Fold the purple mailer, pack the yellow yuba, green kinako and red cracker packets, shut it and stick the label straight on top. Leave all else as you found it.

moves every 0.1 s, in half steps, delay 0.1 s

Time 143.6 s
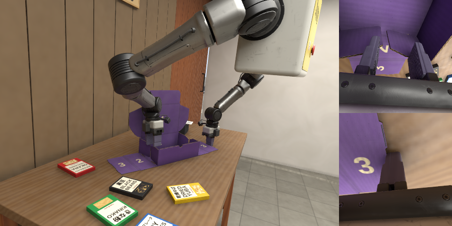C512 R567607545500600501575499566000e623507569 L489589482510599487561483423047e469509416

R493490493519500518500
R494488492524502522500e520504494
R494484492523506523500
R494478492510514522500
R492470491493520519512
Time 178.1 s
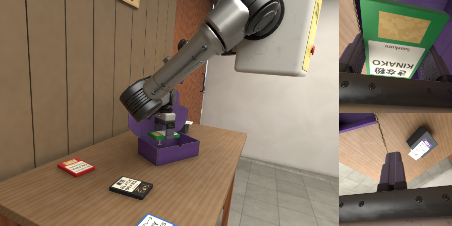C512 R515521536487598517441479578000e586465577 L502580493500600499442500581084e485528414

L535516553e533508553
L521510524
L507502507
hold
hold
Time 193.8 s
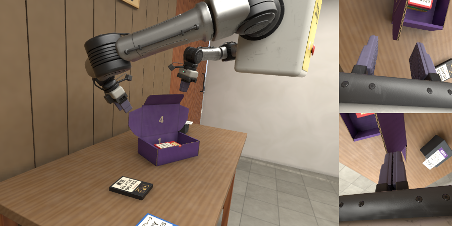C512 R524529529480598503442485580009e599472580 L456551488548582533560497420052e460497398

R547514565470496520500
R535538553469496518500 L500502500500500500497
R523560545469498518500
R513578534471498517500e552522492 L500500500500500500497
R506584527473498518500e533526492
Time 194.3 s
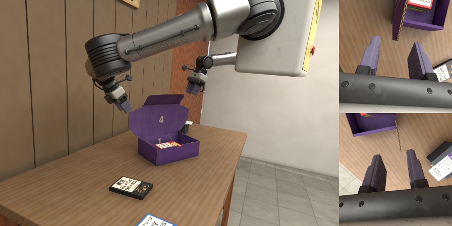C512 R533538543464590476441497581035e626476580 L456551488548582533560497420043e460497398

R502572521478498514500e516524495 L500500500500500500497
R502554513485500510500
R500528507492500506500 L498500501500500500497
hold
L500500500
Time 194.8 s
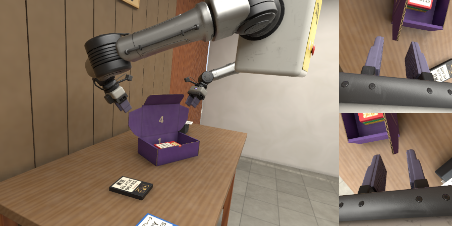C512 R534552547456582463440504580035e627481578 L455551488547582533560497420037e460497398

hold
hold
hold
R497510495503500501490 L508510504501500502488
R491522489 L515522509501502502500
R486534483503500501500 L523534513499504503500
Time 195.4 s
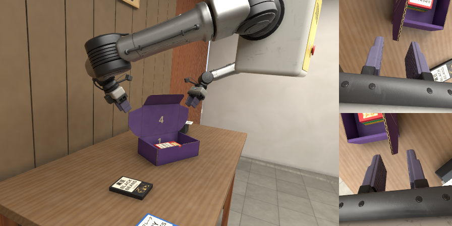C512 R533552547456582464440503580035e627481578 L456552489547582533560497420037e460498398

R483536482503500501500 L523536516501504504500
R485536481503500501500 L523536516
R486532483503500501488 L520534513501502502488
R490526488 L517526511
R493518493 L510516508501500502500
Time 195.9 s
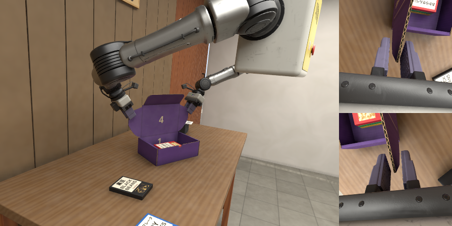C512 R529562542455583466440501580013e620487578 L462562493546583532558499418013e463503402

R496508498 L505508504
hold
hold
R498500501500500500487 L500500500500500500487
hold
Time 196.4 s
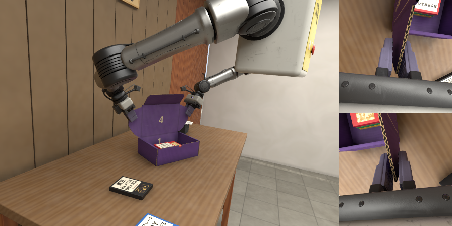C512 R529563542455583466440501580013e619488577 L463563493546583532558500418013e464504402

R500500500
hold
hold
hold
R502500499500502500500 L500500500500498500500
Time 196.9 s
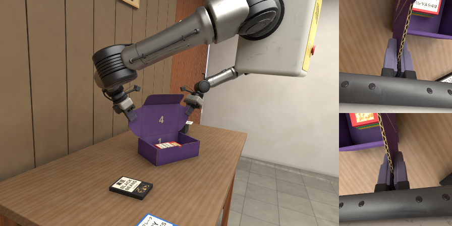C512 R529563542455583466440501580002e619488577 L463563493546583532558500418002e464504402

R504500495502516499500 L504498495500484500500e495494482
R507500488502530499500 L508498490500470500500
R509500485500536500500 L510500486500464500500
R509502485500536500500 L513502487500462500500
R506500487500538500500 L512500490500462500500
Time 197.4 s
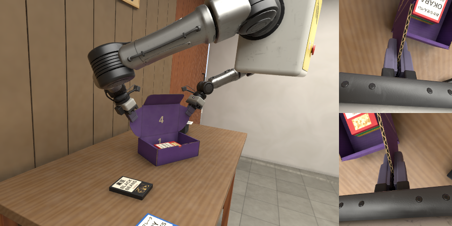C512 R530563539448583478460500592002e623491576 L465563491536583543576500435002e463503394

R503500486500538500500 L513500491500462500500
R503500486499538498500 L513500491499462498500
R502500484499538498500 L514500493499462498500
R502500484500538500500 L513500494500462500500e498496479
R499500484500538500500e491532487 L516500495500462500500
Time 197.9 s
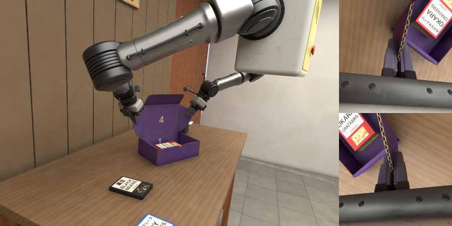C512 R531563535444583496493500600002e626499573 L469563489520583553593500464002e463503386

R499500484500538500500 L516500495499462498500
R497498485500538500500 L515500497499462498500
R497500485500538500500 L516502499499462498500
R495500484500536500500 L516502499499462498500
R495500484500536500500 L517500501500462500500
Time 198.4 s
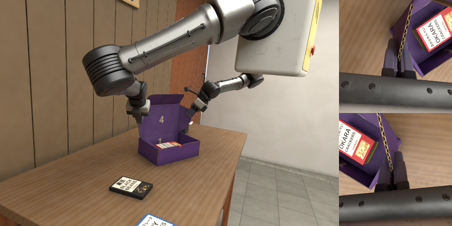C512 R530563531446583515528500596002e622509568 L473563488501583556600500498002e465508383

R495500484500536500500 L516500502500462500500
R493500486500536500500 L517500503499464498500
R491500487500536500500e464534478 L515502504499464498500
R490500488500536500500 L516500506500462500500
R490500488500536500500 L516500506500462500500
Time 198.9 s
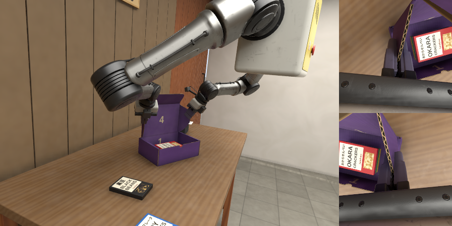C512 R529563528453583531555500583002e616517563 L476563489484583554596500529002e470515383

R490500488500536500500 L514500507500464500500
R490500488500536500500 L514500507500464500500e520526527
R488500489500536500500 L514500510500464500500
R488502489503534501500 L514502507503466501500
R499508484511520509500 L517508496513478508500
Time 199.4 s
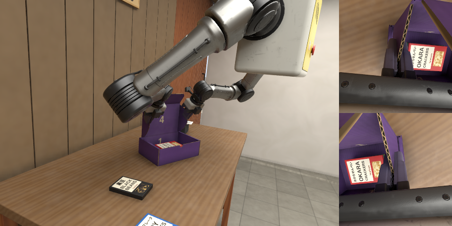C512 R526563525467582546582500557002e605528554 L480563491465582544578500562002e477525391

R512516478524506518500e500520478 L518516483524492518500
R520522472532500522500e508520480 L521522477532500522500
R518522473533500524500e508522476 L520524475533502524500
R516524477532500522500e507524474 L518526476532502522500
R516526480532500522500e504522473 L517528479532500522500
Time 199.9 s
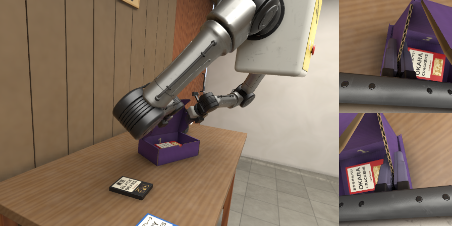C512 R530568519455560566583502555002e607533547 L485568486449560562576498565002e486532379

R514528481532500522500 L517530482532500522500
R513528484530498521500 L514530481529502522500
R513518494523486506500 L503522483513514520500
R512506504516476492500 L495510489497524517523e477478479
R506498508508482490500 L492504496492520510500
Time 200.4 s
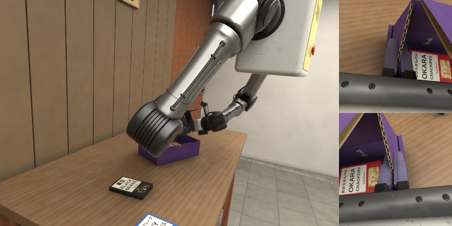C512 R533574516444538573579499561002e608537543 L487573482445538574580501560002e495537371

hold
hold
hold
hold
L501498497
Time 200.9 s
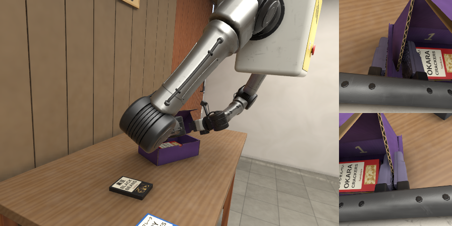C512 R533574516441539571576496565002e609535546 L486574481448539576584504555025e491534370

L512490482
L525480462
L530472447
L525466440496504501500
L495462448488514503500
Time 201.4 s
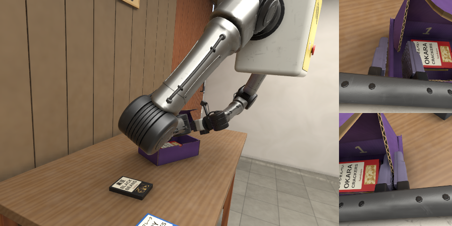C512 R534574517441539571576496565002e609535546 L491568471449540576584505554025e492531360

L462460458477522505500e436422461
L443456468474528508500e425406473
L443452475471528507531
L453450488471528507500
L465444502471528507500
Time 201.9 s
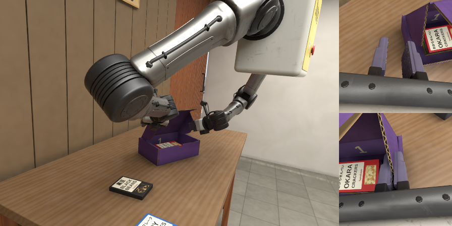C512 R533574517441539571576496565002e609534546 L481558463462553576593519533025e478513353

L476434518471530507500
L485430529471528507500
L495432537471528507500
L505436540471528507500e451432564
R500500500 L517448544471530507500
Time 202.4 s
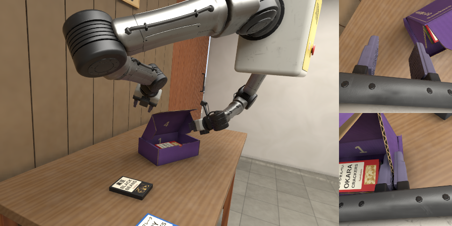C512 R534574516441539571576496565002e609535546 L477539471478571567595531499056e462490364

L526462547470530505500
L540480550470528505500
L551490555471528507500
L559502557471528507500
L565506558471528507500e494482621
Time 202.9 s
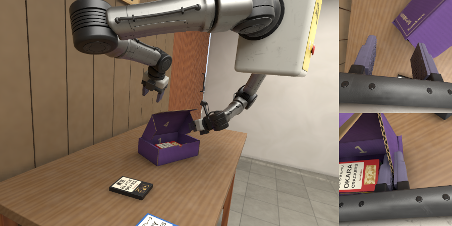C512 R533574516441539571576496565002e609535546 L488534484489586550588532466056e455481390

L566508557471528507500e502480623
L564510556473528506500e514482623
L565512555473528506500e523482622
L567514554471528507500
L569516550471528507500
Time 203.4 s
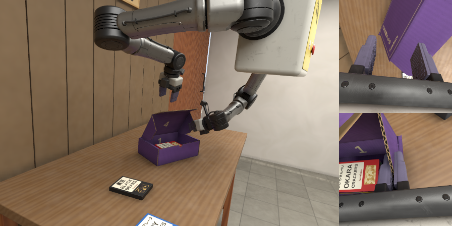C512 R533574516441539571576496565002e609534546 L505537499493596529574524437056e459477422

L568518544473528506500
L560520537476524507500
L550516529480520506500
L530508516
hold
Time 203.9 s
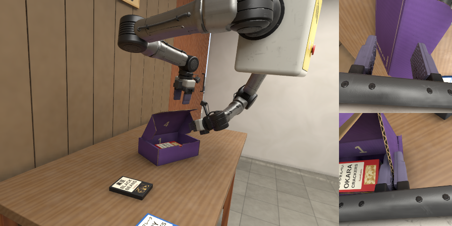C512 R534574517441539571576496565002e609534546 L519541507492599511559514421056e470476443

L497500499500500500500
L498500501
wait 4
R498500501
hold
hold
hold
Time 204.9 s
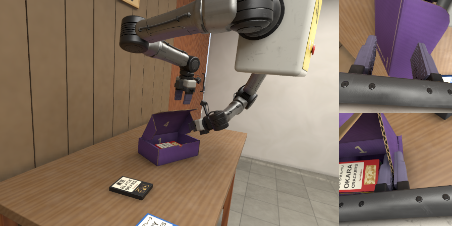C512 R533574517441539571576497565002e609534546 L519541507492599511559514421056e470477443

L502514499500498500500
L505528497500494500500
L507530493
R500498500502500499524 L506522494
L502512496
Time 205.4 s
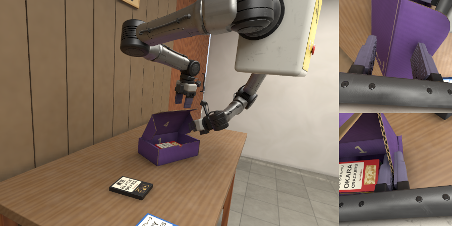C512 R533574517441540571576496565002e609534546 L520546506491599511561514422056e470480443

hold
R500500500
hold
hold
hold
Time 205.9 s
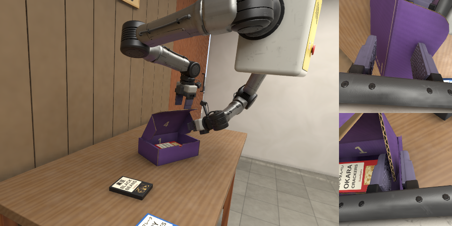C512 R533573517441539571576496565023e609534546 L520547506491599511561514422056e470481443

hold
R503498498
R515490483
R528482467
R541478456e538524470
R545476459499500498474e558530461
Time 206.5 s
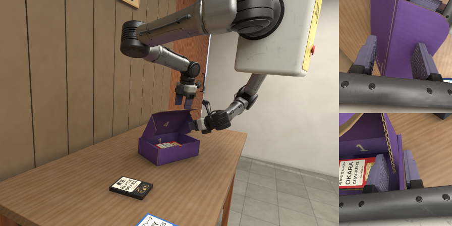C512 R537571512441539571576496565026e613537543 L520547506491599511561514422056e470481443

R542488480496494486500e567516475
R533500502490488473500e553494504
R527508523488486467500
R526512528487486466500
R529514529486486464500
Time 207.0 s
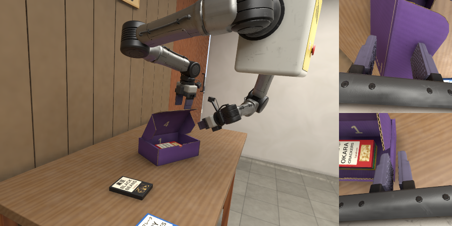C512 R546569510444553564570488571007e624537543 L520547506491599511561514422056e470481443

R528512527486486464500
R524512529486486464500
R520512527485486467500
R517512529485486467500e500460540
R512512528485484467500
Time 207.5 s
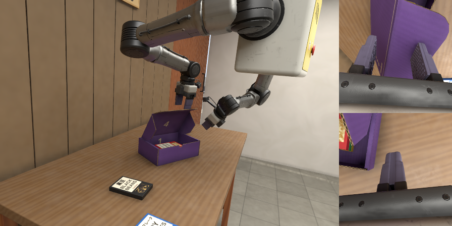C512 R553573518459578547553478582000e629525555 L520547506491599511561514422056e470481443

R502512535484478472500
R492512539484470479500
R481514544484466487500
R471514543483466489500
R464514543481466489500
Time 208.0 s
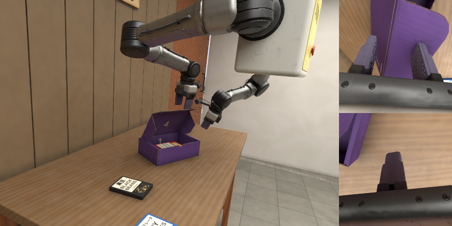C512 R552576527467590529530480593000e629516563 L520547506491599511561514422056e470481443

R459514544481466489500
R459514546482466488500
R459514544483464489500
R461514543482464491500
R461514543481464489500
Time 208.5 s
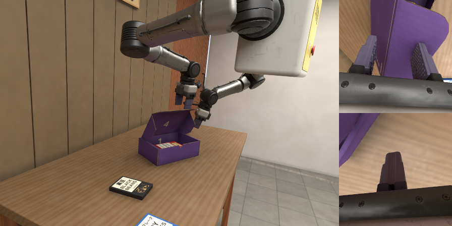C512 R541580539472596502494497600000e622506570 L520547506491599511561514422056e470481443

R461512543482466488500e451480513
R462512540483466489500
R462512530482466491500
R461514516481464489500
R458514499482464488500
